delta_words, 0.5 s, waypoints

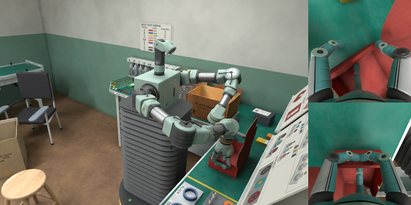R 360 755 872, 0 100 2, -38 -1 93, 4, tips 0 -7 132, 5 2 133, -16 9 132. L 516 744 1049, 67 74 -7, 60 -59 -54, 82, tips 0 50 147, 43 -25 147, -34 -31 146. Base. Camera 801, 1 41 91, 100 -1 0

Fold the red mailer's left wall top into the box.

R left 2 down 2 near 3 tipaway 0 close 4t500512490i482490481m519489487 L left 2 down 2 near 5 tipaway 1 ccw 10 tipright 1 close 1t500500500i500500500m499503501 B500500500
